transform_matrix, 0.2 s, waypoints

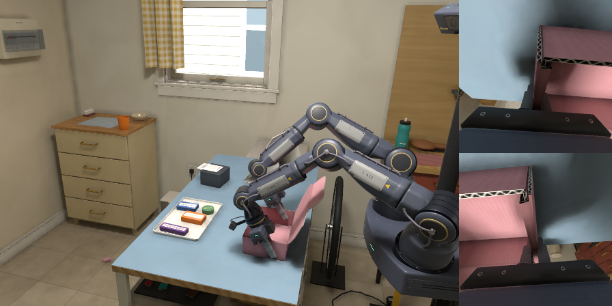R 460 -174 46, -53 8 -84, -13 -99 -1, 9. L 497 53 23, -48 8 -88, -15 -99 0, 9. Base. Camera 496 1126 776, 14 -93 -34, -99 -15 1
right matrix: 0.835 -0.129 -0.535 0.460 -0.103 -0.992 0.078 -0.174 -0.541 -0.010 -0.841 0.046; gripper: 0.009
left matrix: 0.866 -0.149 -0.477 0.497 -0.128 -0.989 0.076 0.053 -0.483 -0.005 -0.876 0.023; gripper: 0.009
base: 0.000 0.000 0.000

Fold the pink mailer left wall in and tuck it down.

right matrix: 0.836 -0.129 -0.534 0.461 -0.099 -0.991 0.085 -0.171 -0.540 -0.019 -0.841 0.045; gripper: 0.032
left matrix: 0.837 -0.156 -0.525 0.493 -0.131 -0.988 0.084 0.054 -0.531 -0.001 -0.847 0.017; gripper: 0.000
